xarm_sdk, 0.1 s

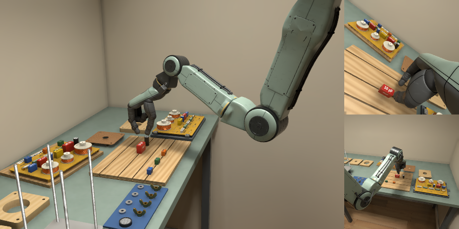R 618 -77 88, 0 0 -100, 100 6 0, 7, tips 19 38 149, 21 75 150, 8 52 89, -13 48 80. Camera 57 906 503, 39 -87 -30, -91 -41 -1
arm.set_servo_cartesian([617.8, -76.9, 88.1, -179.8, -0.1, 93.4])
arm.set_gripper_position(50)
arm.move_thumb(19.2, 37.8, 148.6)
arm.move_index(20.8, 75.1, 150.3)
arm.move_middle(8.2, 52.2, 89.1)
arm.move_ring(-13.3, 48.5, 79.6)

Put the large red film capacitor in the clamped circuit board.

arm.set_servo_cartesian([617.3, -72.8, 78.0, -180.3, -0.3, 91.9])
arm.set_gripper_position(79)
arm.move_thumb(19.2, 34.8, 148.6)
arm.move_index(20.8, 77.1, 150.3)
arm.move_middle(8.1, 52.2, 89.0)
arm.move_ring(-13.3, 48.5, 79.7)
